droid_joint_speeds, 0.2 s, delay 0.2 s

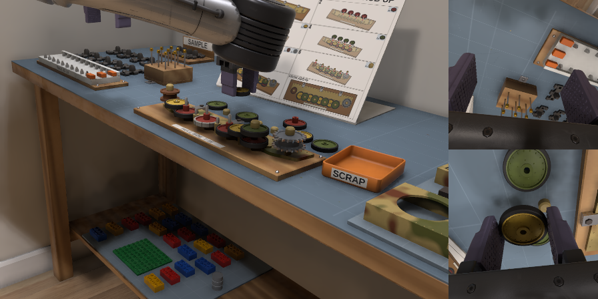R joints 66 46 -70 93 74 -93 -35, 557 -284 59, -1 0 -100, -98 20 1, 49. L joints 88 21 -84 108 90 -96 87, 449 18 180, 0 0 -100, 0 100 0, 94. Torso joints 353. Base. Camera -296 -889 323, 74 56 -37, 61 -79 4

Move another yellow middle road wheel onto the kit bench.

[-0.05, -0.05, -0.02, -0.12, -0.05, 0.09, -0.06, 0.35, 0.00, 0.00, 0.00, -0.01, 0.00, 0.00, 0.00, 0.00, 0.000, 0.000, 0.000, 0.00]
